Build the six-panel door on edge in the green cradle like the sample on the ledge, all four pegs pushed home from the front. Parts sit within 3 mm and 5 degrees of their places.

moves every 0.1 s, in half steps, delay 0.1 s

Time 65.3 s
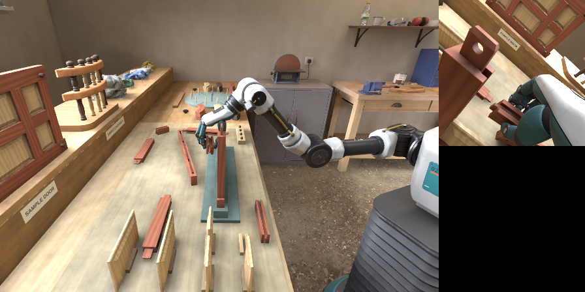C525 R497592440486599495402485485020t514530624i521564625m504564625r487563622l473563609e588598445

hold
hold
Rt499512497i500494498m501498499l499499500
R514494496501502496500
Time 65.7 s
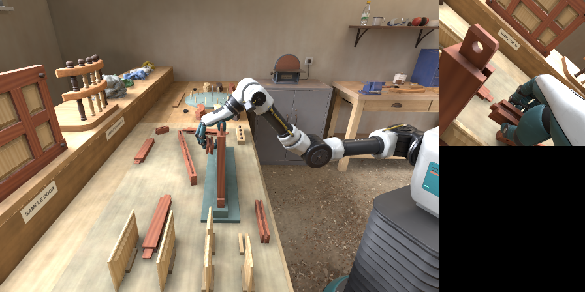C525 R497592440486599495402485485020t514530624i521564625m504564625r487563622l473563609e588598445

R531494491504504489500
R544496485506508485500
R550500482507510481500
R539508478506508483500
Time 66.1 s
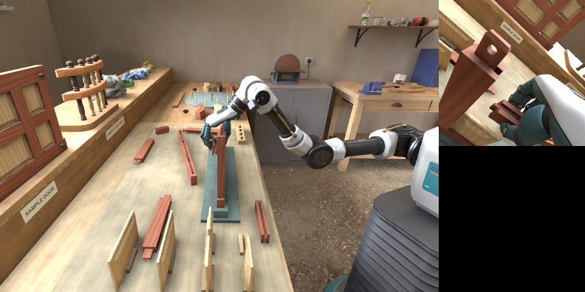C525 R504593438495600499401495489020t514529624i521564625m504564625r487563622l472562610e589598442

R522512474
R509514476
R502506488t500512497r501497499l501499499
hold
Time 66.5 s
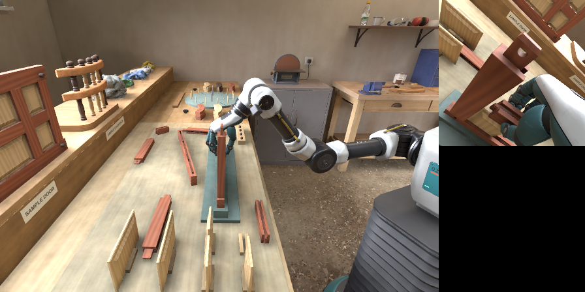C525 R507595434499600500400499491020t514529624i521564625m504564625r487563622l472562610e590600439

hold
hold
hold
R502496498498502498500
R501498496497504496500
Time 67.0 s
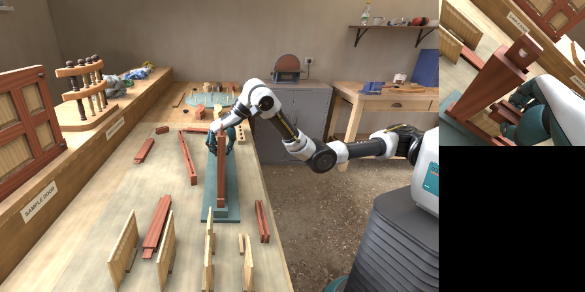C525 R507595434500600500400500491020t515529624i521564625m504564625r488563621l473562609e590599439

R504502497499504496500
R504506497500502498500
R504508497
R504508497
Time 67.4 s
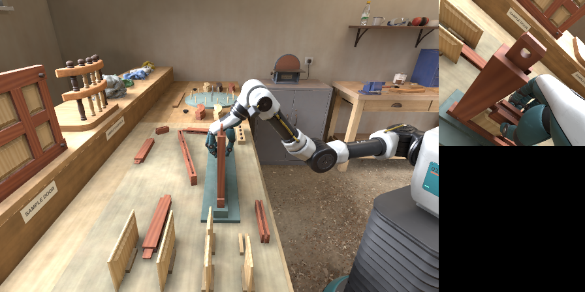C525 R507597434502600499400502493020t515529624i521564625m504564625r488563621l473562609e590599439

R503504493
R502500490
R504496485r500498499l500501500
R504496485
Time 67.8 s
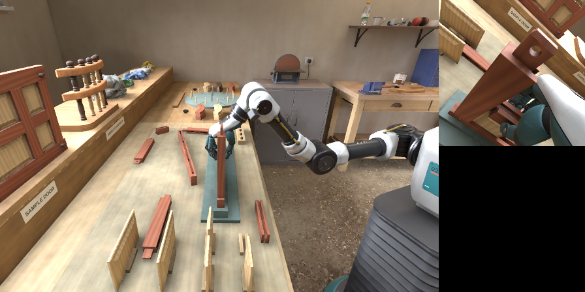C525 R507598432502600499400502493020t515529624i521564625m504564625r488563621l473562609e590601438

R504498489
R503502495
R504502497
hold
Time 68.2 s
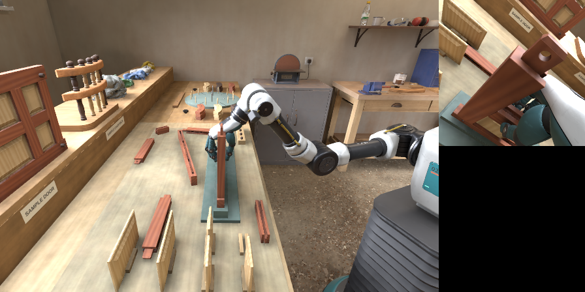C525 R507599431502600499400502493020t515530624i521564625m504564625r488563621l473563609e590601437

R504498497
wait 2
Rt500507498i500497499m500499499r500499500
Rt500501500i500499500m500499500r500499500
Rt500498500i500502500m500502500r500502500l500502500
Rt500496500i500504500m500504500r500504500l500504500
Rt500493500i500507500m500507500r500506500l500510500
Rr500507500
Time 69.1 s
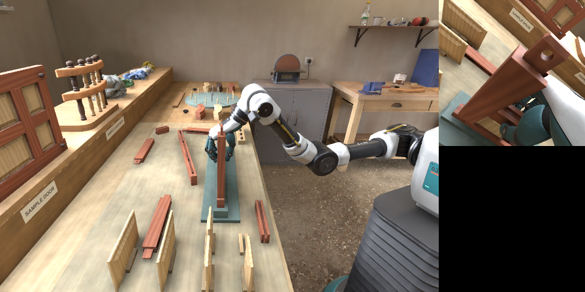C525 R507599430502600499400502493025t515527624i521567625m504567625r488566621l473566609e591601437

Rt500497500i500503500m500503500
hold
R503486504l500501500
R503468508
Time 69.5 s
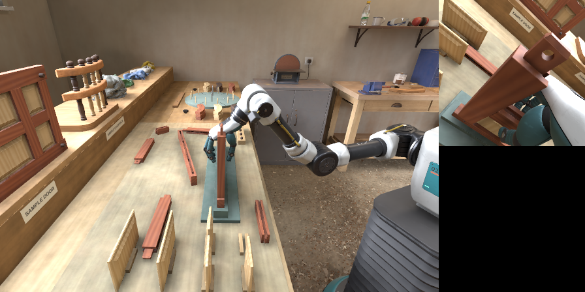C525 R507599430502600499400502493034t515522624i521572625m504571625r488572621l473573609e590601437

R502450516t500493500i500507500m500507500r500507500l500507500
R497446523502500502500
R485454535503500504500l500506500
R469464551505500507500
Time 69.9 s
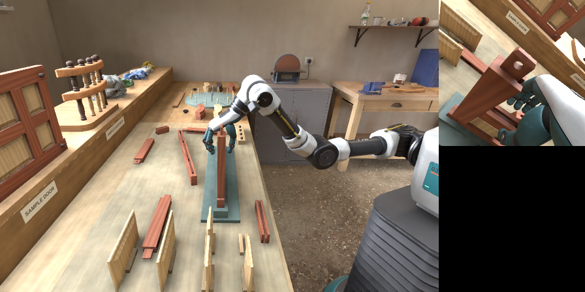C525 R506591434501600500400501493045t515517624i521578625m504577625r487578621l473579609e590591439

R462472560505500509500
R462480560506500511500
R474486542503500510500
R489490520
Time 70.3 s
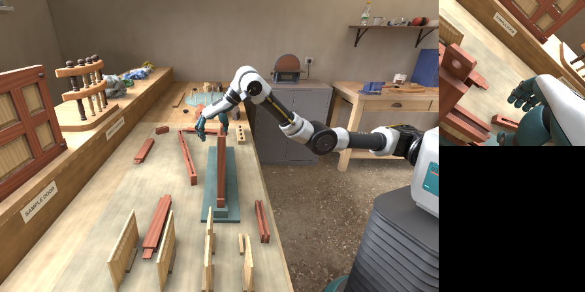C525 R498586445496600503400496493048t515516624i521579625m504578625r487579621l473580609e589584444

R501494504
hold
hold
hold
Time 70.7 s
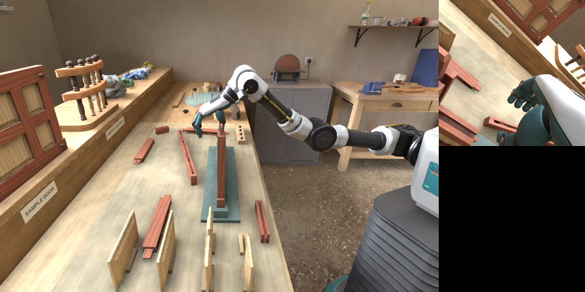C525 R496586448494600503400494493048t515515624i521579625m504578625r487579621l473580609e589583445

B504500503
B512499510
B522498517
B531497524
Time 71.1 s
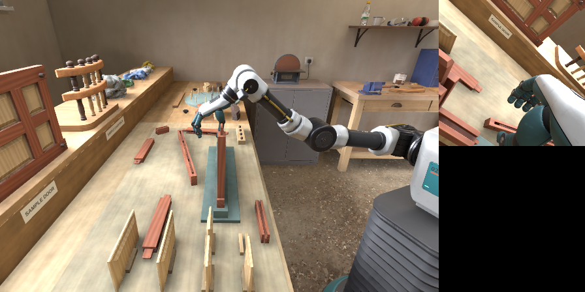C525 R495585445493600503401494492048t515515624i521579625m504578625r487579621l473580609e587583444

B537497528
B540496531
B540496531
B538497530
